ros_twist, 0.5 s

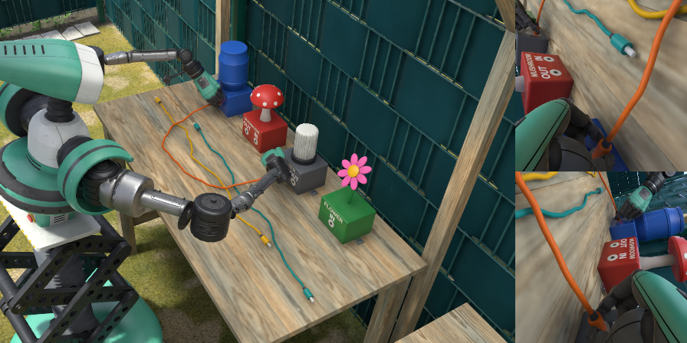R 643 -268 40, 60 5 -80, 13 98 16, 2, tips 17 36 123, 17 62 126, 7 45 63, -10 43 56, -22 42 50. L 723 180 37, 57 8 -81, 17 96 22, 0, tips 17 -38 123, 16 -62 126, 7 -45 63, -10 -43 56, -21 -41 50. Base. Camera -359 -1238 1235, 52 55 -65, 76 -65 5

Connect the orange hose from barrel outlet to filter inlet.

right_twist: {linear: {x: 0.000, y: 0.000, z: 0.000}, angular: {x: 0.00, y: 0.00, z: 0.00}}
right_gripper: {position: 0.000}
right_thumb: {thumb_x: 0.000, thumb_y: 0.000, thumb_z: 0.000}
right_index: {index_x: 0.000, index_y: 0.000, index_z: 0.000}
right_middle: {middle_x: 0.000, middle_y: 0.000, middle_z: 0.000}
right_ring: {ring_x: 0.000, ring_y: 0.000, ring_z: 0.000}
right_little: {little_x: 0.000, little_y: 0.000, little_z: 0.000}
left_twist: {linear: {x: 0.007, y: 0.003, z: -0.006}, angular: {x: -0.67, y: 0.10, z: 0.00}}
left_gripper: {position: 0.000}
left_thumb: {thumb_x: 0.000, thumb_y: 0.000, thumb_z: 0.000}
left_index: {index_x: 0.000, index_y: 0.000, index_z: 0.000}
left_middle: {middle_x: 0.000, middle_y: 0.000, middle_z: 0.000}
left_ring: {ring_x: 0.000, ring_y: 0.000, ring_z: 0.000}
left_little: {little_x: 0.000, little_y: 0.000, little_z: 0.000}
cmd_vel: {linear: {x: 0.000, y: 0.000}, angular: {z: 0.000}}
